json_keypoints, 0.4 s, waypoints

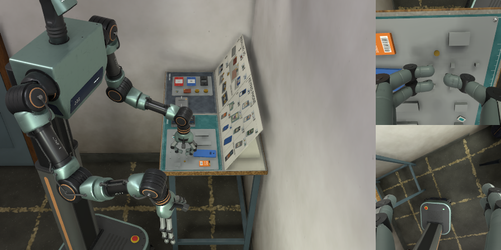R 566 -250 1113, 21 21 -96, 3 -98 -21, 126, tips 0 -75 146, 12 74 147, -12 74 147. L 387 297 857, 0 1 -100, -96 -28 0, 12, tips 0 16 129, 12 -13 130, -12 -14 130. Base. Camera 895 -1012 2269, -26 70 -66, 94 34 -1
{"right": {"points": [541.0, -275.0, 1227.5, 563.3, -178.5, 1127.9, 568.3, -321.4, 1097.8], "thumb": [0.0, -74.9, 145.6], "index": [11.5, 73.7, 146.7], "middle": [-11.5, 73.7, 146.7]}, "left": {"points": [387.6, 295.8, 976.7, 371.9, 292.1, 856.7, 402.6, 301.0, 856.7], "thumb": [0.0, 15.5, 129.0], "index": [11.5, -13.3, 130.4], "middle": [-11.5, -13.8, 130.1]}, "base": [0.0, 0.0, 0.000]}

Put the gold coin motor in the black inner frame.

{"right": {"points": [540.8, -274.6, 1227.6, 563.2, -178.1, 1128.0, 568.2, -321.0, 1097.9], "index": [11.5, 73.6, 146.8], "middle": [-11.5, 73.6, 146.8]}, "left": {"points": [397.8, 269.7, 961.9, 382.2, 268.2, 841.9, 413.2, 271.3, 841.9], "thumb": [0.0, 15.1, 128.9], "index": [11.5, -14.1, 130.4], "middle": [-11.5, -13.3, 130.1]}, "base": [0.1, -0.1, 0.000]}
